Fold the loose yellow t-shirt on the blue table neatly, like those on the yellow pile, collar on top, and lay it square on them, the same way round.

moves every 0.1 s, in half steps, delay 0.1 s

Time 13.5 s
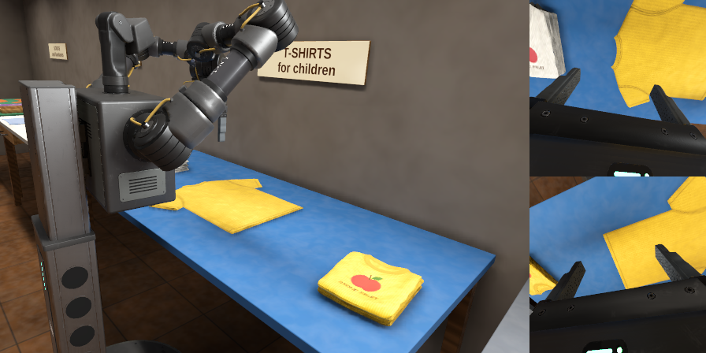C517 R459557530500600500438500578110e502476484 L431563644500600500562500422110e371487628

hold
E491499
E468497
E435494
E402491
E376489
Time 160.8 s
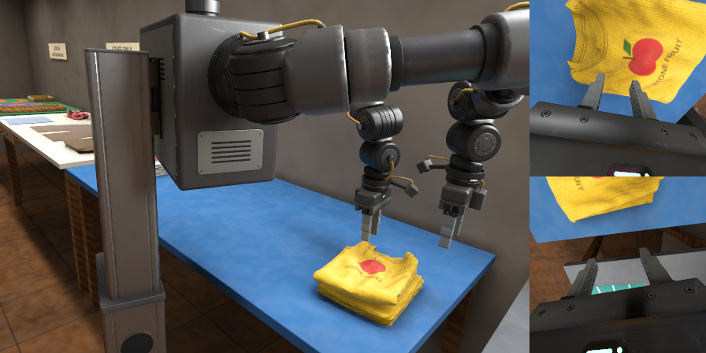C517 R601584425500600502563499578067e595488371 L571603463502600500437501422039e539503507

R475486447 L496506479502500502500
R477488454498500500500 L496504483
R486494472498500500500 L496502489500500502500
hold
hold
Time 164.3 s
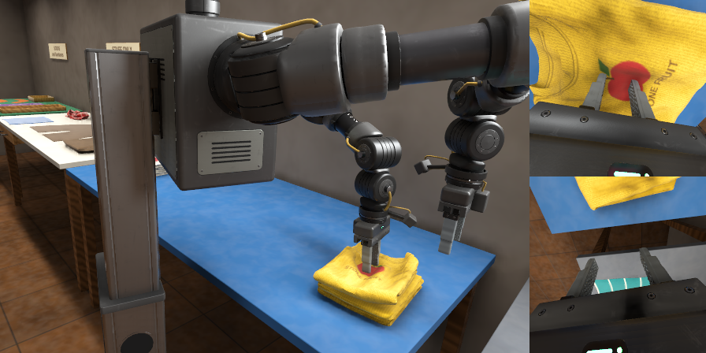C517 R596582414500600500563500578067e592487360 L572620454507600494437500423036e537522502

L500502500
hold
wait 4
L500486500500500500504
L500474502500500500508
L498462502
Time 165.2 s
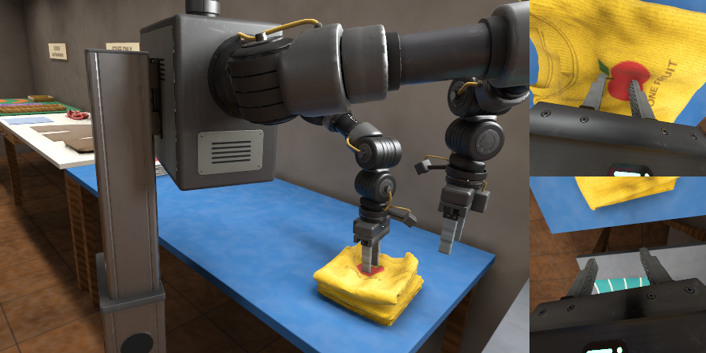C517 R596582414500600500563500578067e592487360 L572619454507600494437500423036e537523503

L495458503502500502507
L495456505
L494454507502500502504
L488454510
L485452511502500502504
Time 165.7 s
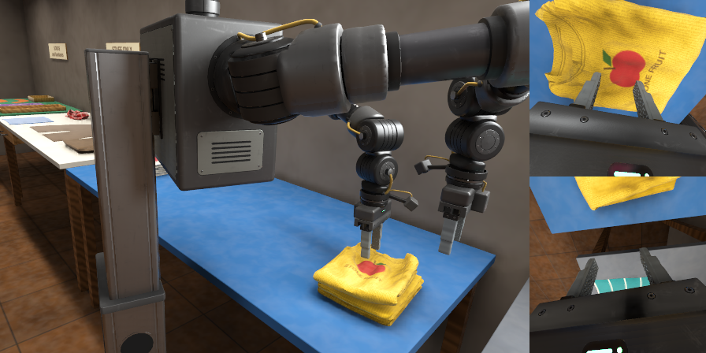C517 R596582414500600500563500578067e592487360 L571608455506600495437500423051e538516505

L480452516
L477452520502500502503
L470456524e499460533
L465460527502500502504e497456534
L461464530502500502500e494454536
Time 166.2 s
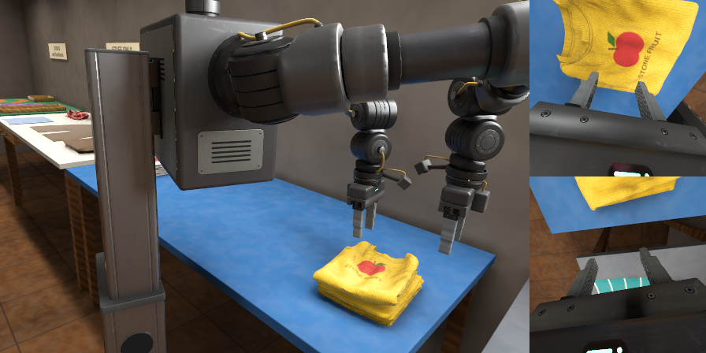C517 R596582414500600500563500578067e592487360 L565597459504600496437500423062e538507512

L456466533501500504504e492446535
L453468539501500504500e489450541
L450474540
L446478543503500503500
L446480543
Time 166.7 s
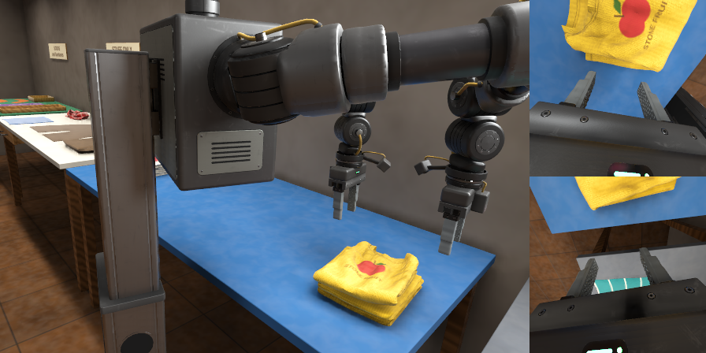C517 R596582414500600500563500578067e592487360 L554589468502600498437500422066e536496522

L443484545502500502500e482476543
L444486543e481466541
L446488542502500502500e482464535
L448490540e483474531
L453494537502500502500e484492535
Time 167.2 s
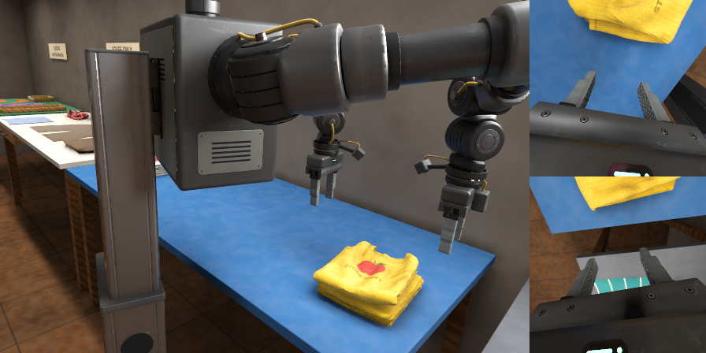C517 R596582414500600500563500578067e592487360 L540585479501600499437500422066e532489533

L460496532e485494530
L475498521e490498516
hold
hold
hold
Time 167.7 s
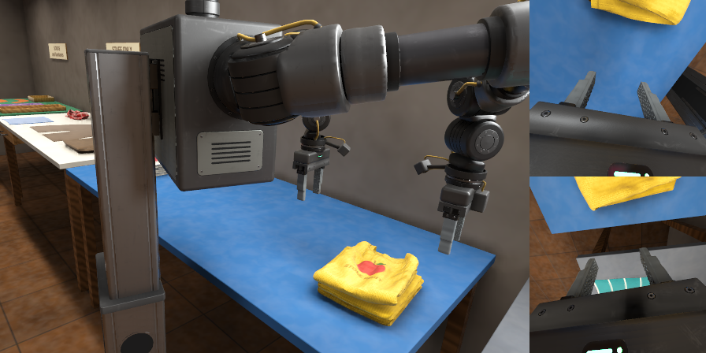C517 R596582414500600500563500578067e592487360 L533585485501600500437500422066e529488539

L500500500
hold
hold
hold
hold
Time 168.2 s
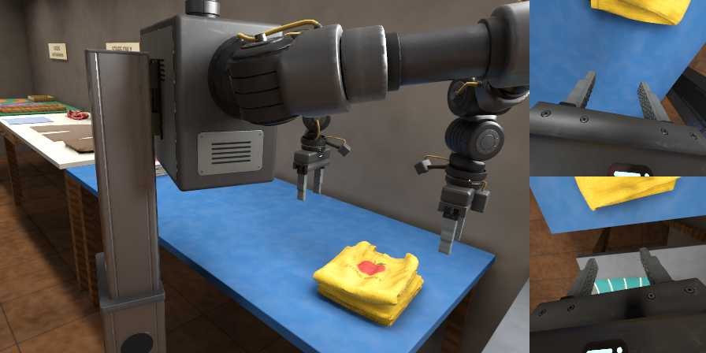C517 R596582414500600500563500578067e592487360 L533585485500600500437500422066e529488539

hold
hold
hold
hold
hold
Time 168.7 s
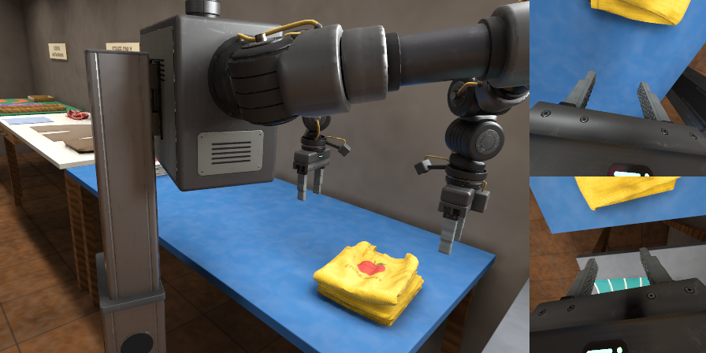C517 R596582414500600500563500578067e592487360 L533585484500600500437500422066e529488539

hold
hold
hold
hold
hold
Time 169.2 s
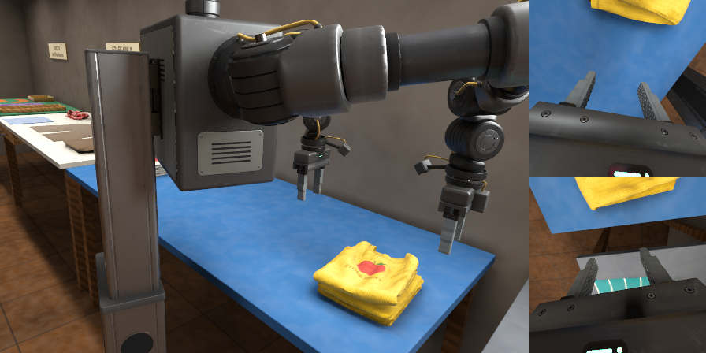C517 R596582414500600500563500578067e592487360 L533585484500600500437500422066e529488539

done
